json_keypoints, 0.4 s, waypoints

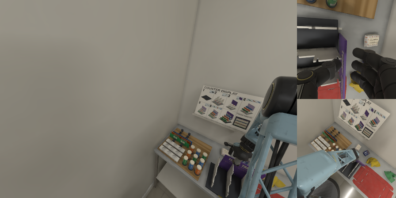R 588 -357 211, 27 -15 -95, 82 -49 30, 22, tips 0 -23 176, 30 22 179, 0 22 178, -30 22 178. Base. Camera 31 217 952, 88 14 -46, 16 -99 0
{"arm": {"points": [556.2, -339.4, 325.6, 570.9, -347.1, 204.9, 605.1, -367.3, 217.6], "thumb": [0.0, -23.5, 176.0], "index": [30.3, 21.6, 178.6], "middle": [0.0, 21.6, 178.3], "ring": [-30.3, 21.7, 178.3]}, "base": [0.0, 0.0, 0.000]}

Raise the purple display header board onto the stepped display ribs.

{"arm": {"points": [558.5, -340.3, 311.4, 576.2, -349.6, 191.8, 604.8, -366.5, 202.4], "thumb": [0.0, -19.5, 176.0], "index": [30.3, 16.7, 178.6], "middle": [0.0, 17.1, 178.3], "ring": [-30.3, 17.2, 178.3]}}
